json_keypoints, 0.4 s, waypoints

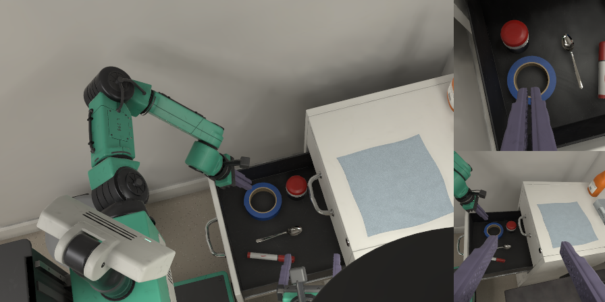R 410 -34 1049, 29 71 -64, 95 -27 13, 80. L 342 318 624, 44 -7 -90, -18 -98 -1, 4. Camera 293 -303 2185, 1 43 -90, 97 -22 -9
{"right": {"points": [375.4, -119.5, 1126.1, 362.7, -20.6, 1042.6, 458.0, -47.9, 1055.7]}, "left": {"points": [289.8, 326.1, 731.5, 340.0, 306.1, 623.7, 344.2, 329.4, 623.9]}}

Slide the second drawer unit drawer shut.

{"right": {"points": [375.2, -119.5, 1126.1, 362.6, -20.6, 1042.6, 457.9, -47.9, 1055.8]}, "left": {"points": [192.1, 340.0, 744.6, 239.1, 307.4, 638.7, 247.5, 325.7, 638.6]}}
